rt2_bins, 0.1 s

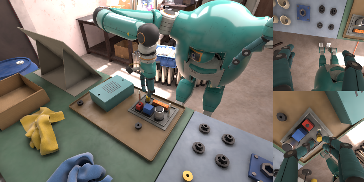R 447 -153 74, 0 0 -100, -71 -71 0, 20, tips 0 -19 146, 12 18 147, -12 18 146. L 394 180 241, 0 0 -100, 0 -100 0, 126, tips 0 75 145, 12 -74 147, -12 -74 147. Base. Camera 873 73 477, -64 -43 -64, -52 85 -5

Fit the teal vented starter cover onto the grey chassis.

0 128 128 131 128 128 127 209 128 125 128 128 131 128 128 132 128 128 128 128 128 128 128 0 128 128 128 128 128 128 128 128 128 128 128 128
